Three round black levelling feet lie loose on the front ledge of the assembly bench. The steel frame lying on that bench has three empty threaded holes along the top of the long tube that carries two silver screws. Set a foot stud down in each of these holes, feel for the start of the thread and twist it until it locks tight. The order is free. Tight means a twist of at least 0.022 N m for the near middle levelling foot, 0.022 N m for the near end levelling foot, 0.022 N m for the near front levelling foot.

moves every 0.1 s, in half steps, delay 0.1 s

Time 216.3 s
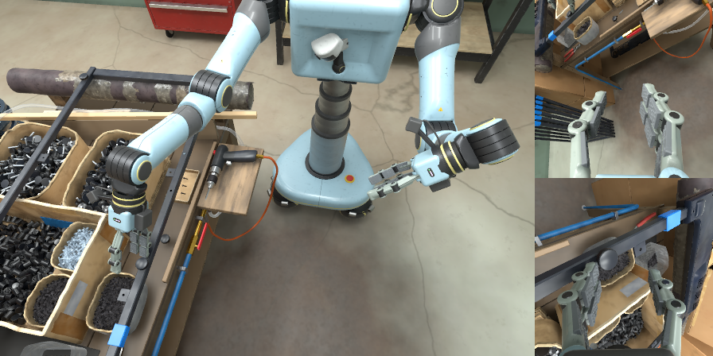C558 R412676311478580444471440426061e454650415 L548660343422562495537553577044e603685396

R551500477
R549500480
R532500494
R506500514
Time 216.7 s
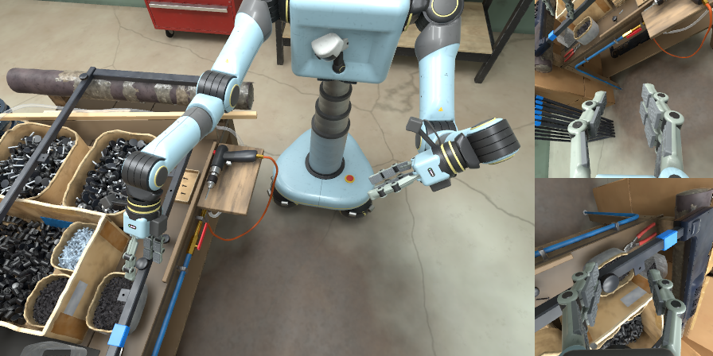C558 R420676308478580444471440426060e459650413 L549660343422562495537553577044e603685396

R463500528
R432498532
R443498515
R476500494
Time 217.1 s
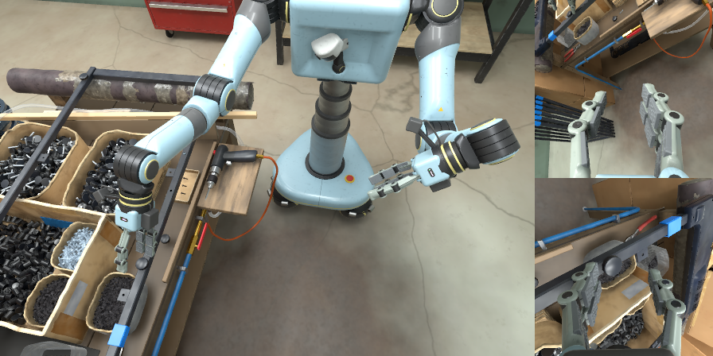C558 R411677313478580444470440426060e454654415 L548660343422562495537553577044e603685396

R515498481
R540498480
R550498478
R550498478
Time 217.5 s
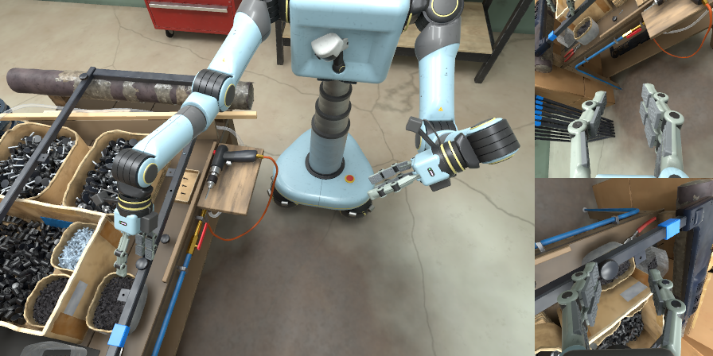C558 R415677310478580444471440426060e456650414 L549660343422562495537553577044e603685396

R532498494
R508498512
R464500530
R433500534
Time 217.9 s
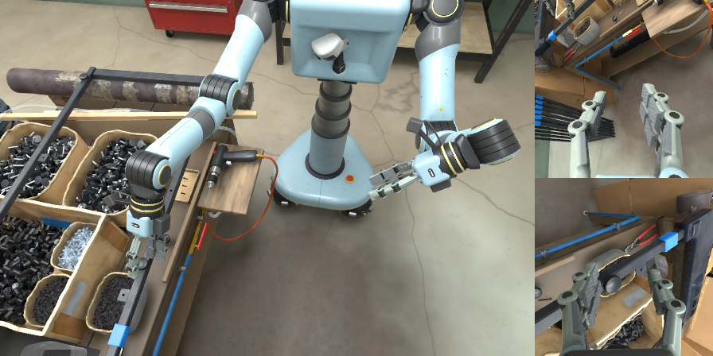C558 R420676310478580444471440426060e459653413 L549660343422562495537553577044e603685396

R443500515
R476500494
R515498481
R540498480
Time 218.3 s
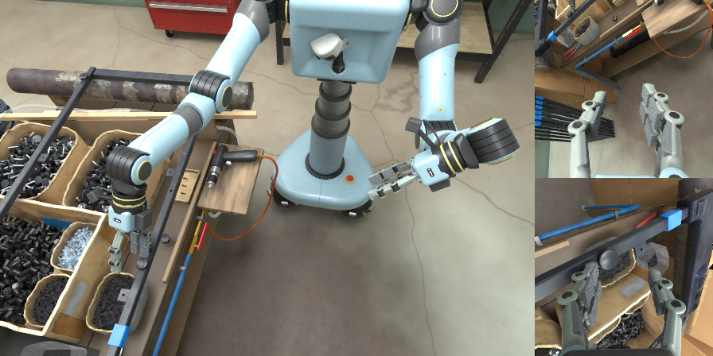C558 R412677311478580444471440426060e454650415 L549660343422562495537553577044e603685396

R551498477
R553498478
R535498494
R510500512
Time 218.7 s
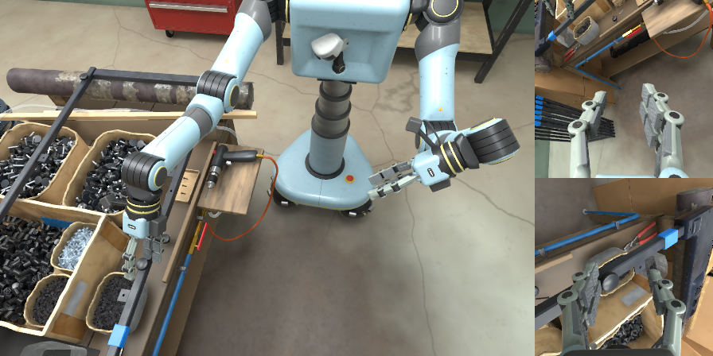C558 R420676308477580444471440426060e458650413 L549660343422562495537553577044e603685396

R464502530
R433500534
R446498523
R478498509
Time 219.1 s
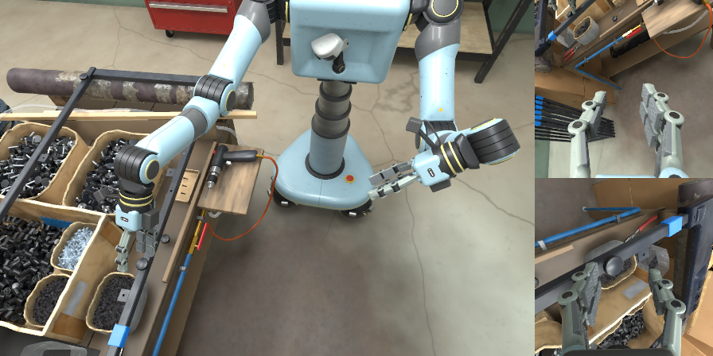C558 R411677314478580444470440426060e454655416 L548660343422562495537553577044e603685396

hold
hold
R506494500492522482492
R511488500484544461500
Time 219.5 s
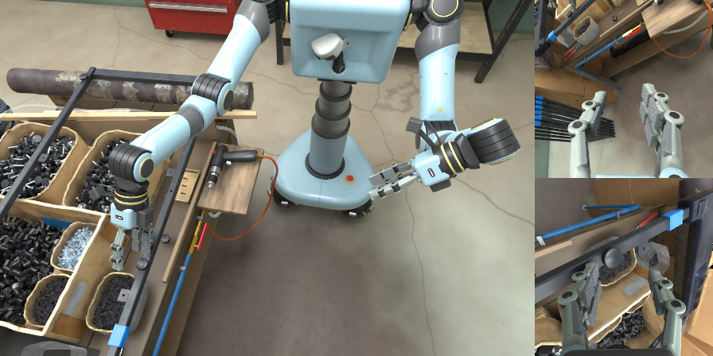C558 R411677313478580444469440426060e454655416 L549660343422562495537553577044e603685396

R513490498480558448500
R513496498479564446500
R510502498479566443500
R508502500481566441500
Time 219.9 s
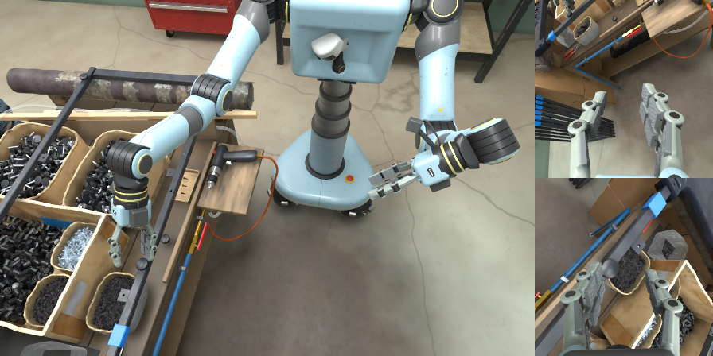C558 R414675313483578440419455463052e453657416 L549660343422562495537553577044e603685396

R506502500482564440500
R506504500484562441500
R506506500488552451500
R508506500493536463500
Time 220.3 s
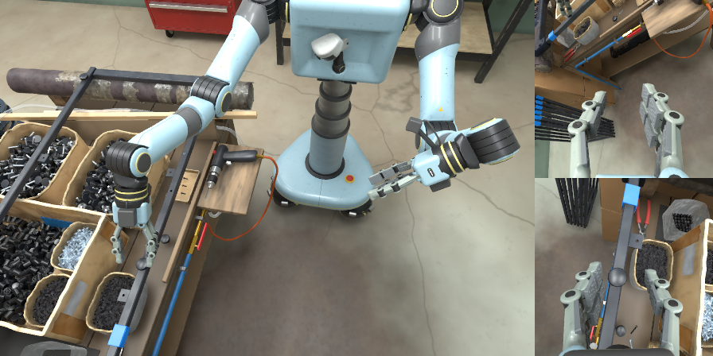C558 R415676313489577437401491506052e452659418 L549660343422562495537553577044e603685396

R508508500495520479500
R508514500
R506520500
R503522500499498501490
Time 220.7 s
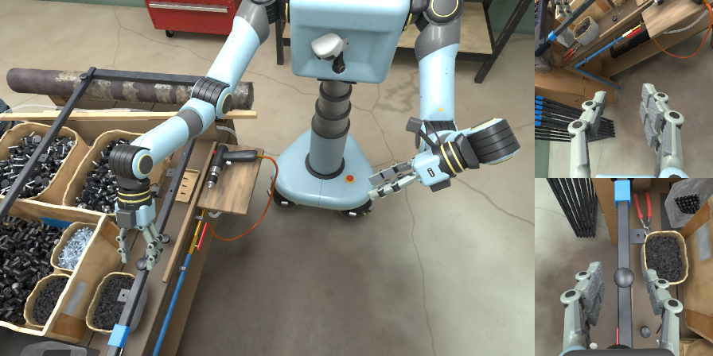C558 R417679312490577437401500515052e452661418 L549660343422562495537553577044e603685396

R500514503
hold
hold
R500500500501500501479
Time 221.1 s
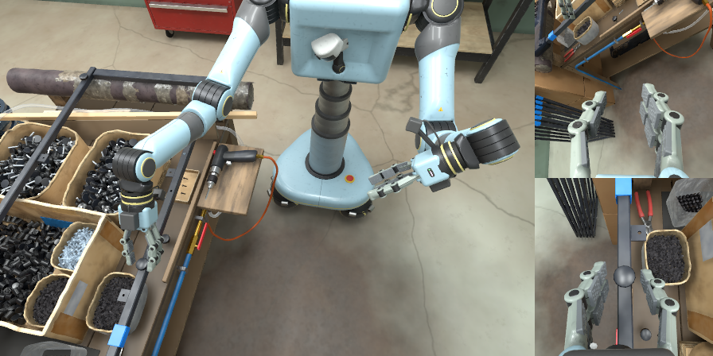C558 R417681312490576436401500515042e452663419 L549660343422562495537553577044e603685396

R500500500
hold
hold
hold
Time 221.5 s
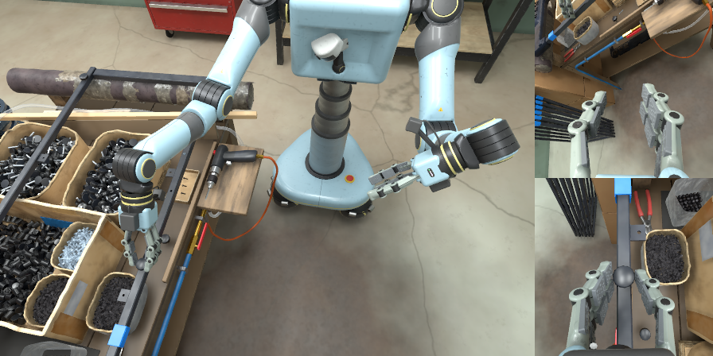C558 R417682312490577437401499515028e452662418 L549660343422562495537553577044e603685396

hold
R501498501499504499490
R501498501499518499500
R503498500500536500500
R503496500500546500500
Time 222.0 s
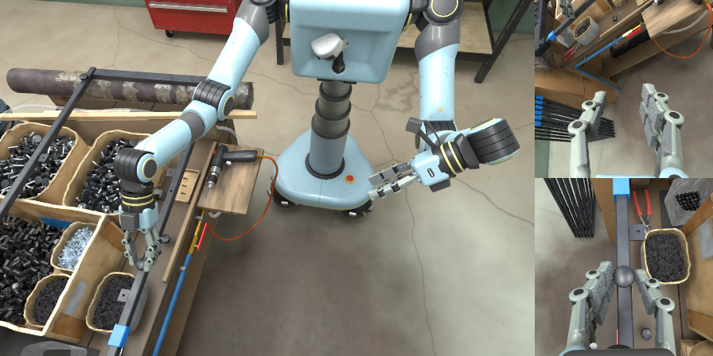C558 R417682312486577437403500522028e454664418 L549660343422562495537553577044e603685396

R503496500500548500500
R503496503500550500500
R503496503500554500500
R506496503500552497500
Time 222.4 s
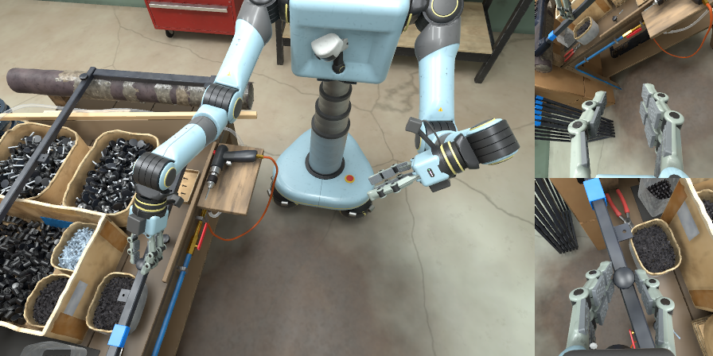C558 R417682312468576444412499548028e459663416 L548660343422563495537553577044e603685396

R506496503499548499500
R504496501499532499500
hold
hold
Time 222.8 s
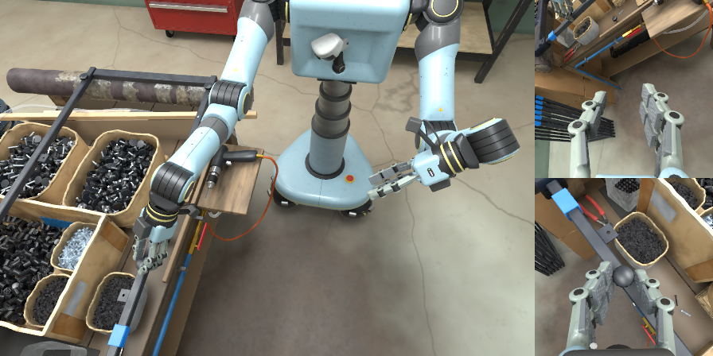C558 R417682312453577456431499572028e465656412 L549660343422562495537553577044e603685396

R501496501
hold
hold
R501496501497504500514
hold
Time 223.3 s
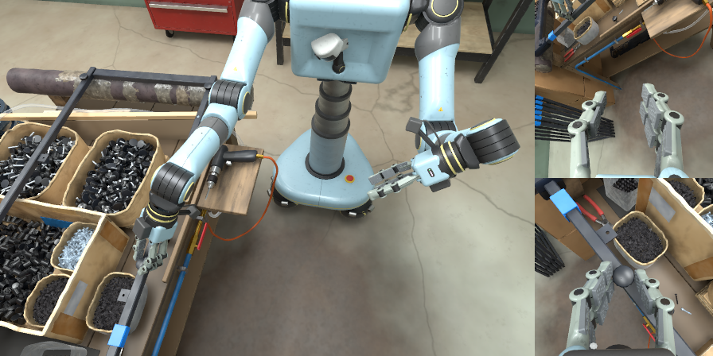C558 R417682312453577456431499572028e465657412 L549660343422562495537553577044e603685396

hold
R500500500
R500498500
R500486500
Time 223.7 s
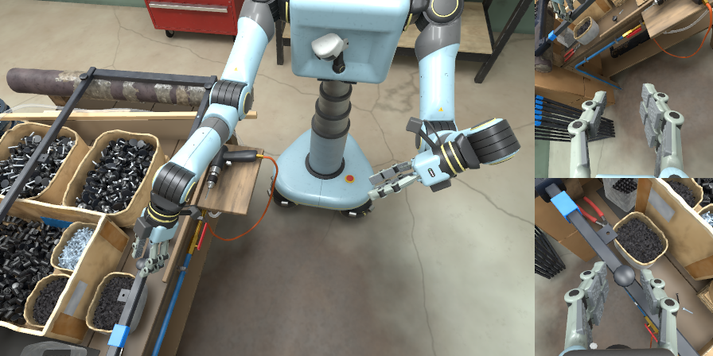C558 R418681312453576456432500573042e465656412 L549660343422562495537553577044e603685396

R500474503501500499496
R497454506
R494444516504496498500
R482454552524476489500
